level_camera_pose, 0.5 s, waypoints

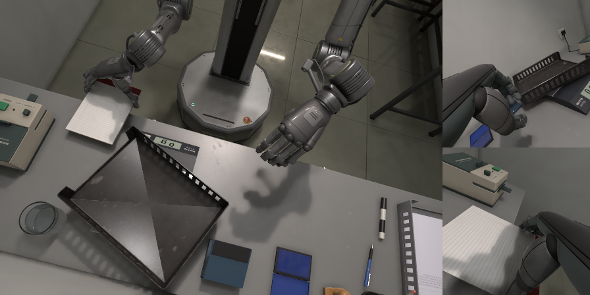R -242 783 466, -8 97 -23, -96 0 29, 114, tips 19 -26 140, 25 135 142, 4 135 144, -15 135 140, -33 128 119. L 209 606 253, -37 90 -21, 59 40 70, 31, tips 18 -31 148, 25 -80 149, 5 -80 149, -15 -81 145, -33 -83 130. Camera 814, 14 92 37, 99 -15 0
R439696367492597477404500529114t500500500i500500500m500500500r500500500l500500500 L552651313463590479559540570031t500500500i500500500m500500500r500500500l500500500

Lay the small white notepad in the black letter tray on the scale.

R440691367491596473404499529114t496512504i499487505m500493502r501493502l500499501 L552651313462590479559540570031t500499500l500499500
